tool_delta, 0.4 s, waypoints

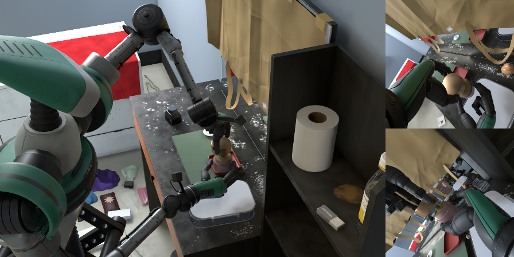R 46 1044 1139, 30 -1 95, 95 0 -30, 53, tips 16 13 124, 24 80 125, 6 80 125, -10 43 56, -22 42 51. L 41 971 1154, 0 100 0, -35 0 -94, 52, tips 16 -13 125, 24 -80 126, 6 -79 125, -10 -42 56, -22 -41 51. Camera 1181, -3 62 78, 100 4 0

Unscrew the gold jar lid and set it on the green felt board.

R500499501500500500485t504541488i498479496m500482495r500500500l500500500 L453472503501500550486t501470494i498516497m500515496r499499500l501501501
